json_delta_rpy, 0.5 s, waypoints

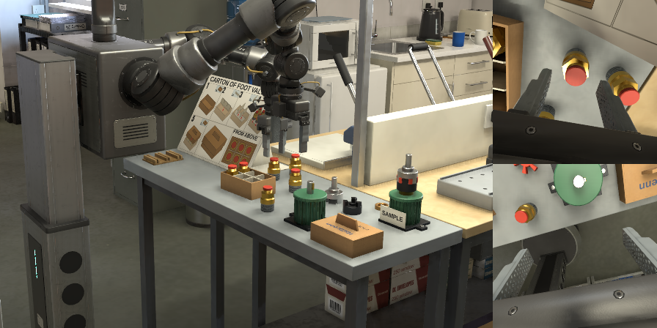R 420 -320 231, 0 0 -100, 0 -100 0, 110. L 621 24 96, 0 0 -100, 99 13 0, 56. Base. Camera -751 -1868 754, 53 80 -29, 83 -55 1

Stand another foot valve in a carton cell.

{"right": {"position": {"x": 0.1, "y": -0.3, "z": -0.1}}, "left": {"position": {"x": 0.2, "y": 1.2, "z": -24.8}, "rotation": {"roll": 0.0, "pitch": 0.0, "yaw": -0.1}}}
